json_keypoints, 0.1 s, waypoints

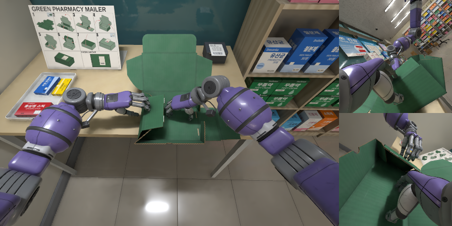R 505 -44 16, 5 -1 -100, 21 98 0, 70, tips 15 4 124, 21 93 125, 4 85 125, -13 89 122. L 492 109 75, 17 -62 -77, -2 77 -63, 48, tips 15 -15 125, 21 -79 125, 4 -78 126, -12 -79 122. Base. Head 0 54. Camera 140 0 545, 59 0 -81, 0 -100 0
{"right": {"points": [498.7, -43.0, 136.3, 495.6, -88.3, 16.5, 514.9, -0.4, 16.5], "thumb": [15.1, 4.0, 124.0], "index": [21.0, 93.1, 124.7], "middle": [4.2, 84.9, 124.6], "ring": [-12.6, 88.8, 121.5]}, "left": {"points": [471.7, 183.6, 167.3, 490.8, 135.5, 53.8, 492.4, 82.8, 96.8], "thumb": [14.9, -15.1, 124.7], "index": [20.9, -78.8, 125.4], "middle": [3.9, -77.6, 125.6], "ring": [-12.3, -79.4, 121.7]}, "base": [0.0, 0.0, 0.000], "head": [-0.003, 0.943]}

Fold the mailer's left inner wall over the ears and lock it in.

{"right": {"points": [497.0, -46.0, 123.2, 494.9, -84.0, 3.4, 510.8, -10.7, 3.3], "thumb": [15.1, 10.0, 125.0], "index": [21.0, 86.7, 125.0], "middle": [4.2, 86.0, 124.7], "ring": [-12.7, 89.6, 121.5]}, "left": {"points": [471.7, 194.8, 157.0, 490.8, 134.6, 49.7, 492.4, 87.7, 96.9], "thumb": [15.1, -15.8, 124.7], "index": [20.8, -75.2, 124.9], "middle": [3.9, -78.6, 125.6], "ring": [-12.3, -79.3, 121.7]}, "base": [0.0, -0.7, 0.000], "head": [-0.001, 0.943]}
